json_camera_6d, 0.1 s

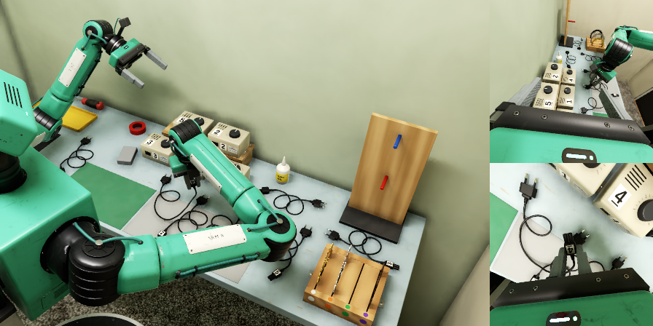R -158 63 1391, 1 67 74, 94 -26 22, 19. L -286 -272 1394, 78 62 3, -46 61 -65, 110. Base. Camera 1069, 2 -74 -67
{"right": {"position": [-0.158, 0.063, 1.391], "rotation": [-0.337, -0.694, 0.636, 0.941, -0.258, 0.217], "gripper": 0.019}, "left": {"position": [-0.286, -0.272, 1.394], "rotation": [0.420, -0.497, -0.759, -0.459, 0.606, -0.650], "gripper": 0.110}, "base": [0.000, 0.000, 0.000]}

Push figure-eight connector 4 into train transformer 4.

{"right": {"position": [-0.145, 0.065, 1.410], "rotation": [-0.046, -0.715, 0.697, 0.999, -0.038, 0.027], "gripper": 0.000}, "left": {"position": [-0.286, -0.272, 1.394], "rotation": [0.420, -0.496, -0.760, -0.459, 0.606, -0.649], "gripper": 0.110}, "base": [0.000, 0.000, 0.000]}
